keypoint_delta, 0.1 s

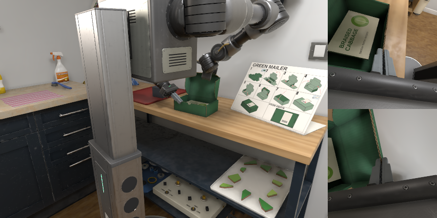R 248 215 1208, 20 41 89, 29 -89 34, 2. L 84 367 1184, 63 58 -52, -64 1 -77, 3. Base. Camera 429, -1 33 94, 100 3 0

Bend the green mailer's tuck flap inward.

R498510500507489505504496501 L500501500501501503495501495 B500500500
